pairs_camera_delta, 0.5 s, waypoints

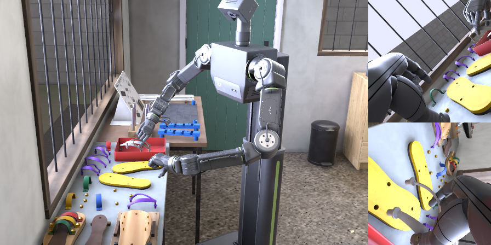R -205 98 2049, -54 78 30, -5 33 -94, 33, tips 13 8 104, 12 68 103, 5 38 52, -8 35 47, -18 35 43. L -120 189 1765, -51 61 60, 62 75 -23, 36, tips 13 -5 105, 13 -70 106, 5 -37 62, -8 -34 55, -18 -33 50. Base. Camera 894, 1 -94 -34

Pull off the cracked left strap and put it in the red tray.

R: position x=+37 y=+0 z=+111 rotation rx=+0.3 ry=-11.6 rz=-4.9 grip=-15 thumb thumb_x=+4 thumb_y=+41 thumb_z=-12 index index_x=+5 index_y=-38 index_z=-11 middle middle_x=+0 middle_y=+0 middle_z=+0 ring ring_x=+0 ring_y=-1 ring_z=+1 little little_x=+0 little_y=+0 little_z=+0 | L: position x=+27 y=-1 z=-33 rotation rx=+0.2 ry=+0.3 rz=+0.1 grip=-4 thumb thumb_x=+0 thumb_y=-4 thumb_z=+0 index index_x=+0 index_y=+0 index_z=+0 middle middle_x=+0 middle_y=+0 middle_z=+0 ring ring_x=+0 ring_y=+0 ring_z=+1 little little_x=+0 little_y=+0 little_z=+0 | base forward=+0 left=+0 turn_left=+0.0
